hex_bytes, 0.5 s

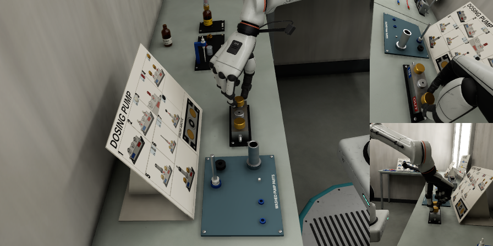R 63 724 922, -1 100 1, -70 0 -71, 15, tips 22 40 176, 22 89 178, 9 64 89, -15 60 80, -31 59 72. Camera 793, -9 65 75, 99 14 0

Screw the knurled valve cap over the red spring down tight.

800800800800800800EEE6D87F48188FB81681A8007F48448087F58327FF7F883B
